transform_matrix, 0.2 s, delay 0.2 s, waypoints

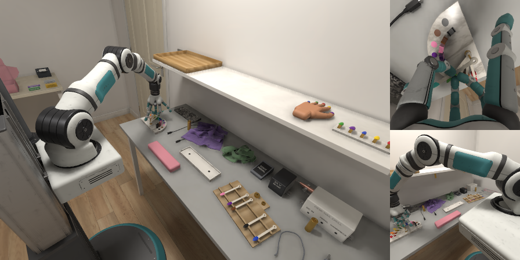R 610 400 88, -6 0 -100, -4 100 0, 7, tips 0 -11 133, 103 -34 137, 7 9 133, -7 9 133, -103 -34 136. Base. Camera 17 -599 745, 58 59 -57, 73 -68 4
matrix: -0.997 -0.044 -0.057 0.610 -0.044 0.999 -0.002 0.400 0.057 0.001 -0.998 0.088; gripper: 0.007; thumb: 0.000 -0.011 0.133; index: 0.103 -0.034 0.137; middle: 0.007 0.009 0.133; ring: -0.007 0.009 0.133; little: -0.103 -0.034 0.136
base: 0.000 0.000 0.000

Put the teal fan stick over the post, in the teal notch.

matrix: -0.995 -0.080 -0.065 0.612 -0.080 0.997 -0.002 0.413 0.064 0.003 -0.998 0.073; gripper: 0.000; thumb: 0.000 -0.009 0.132; index: 0.107 -0.035 0.133; middle: 0.005 0.008 0.132; ring: -0.005 0.007 0.131; little: -0.104 -0.034 0.136
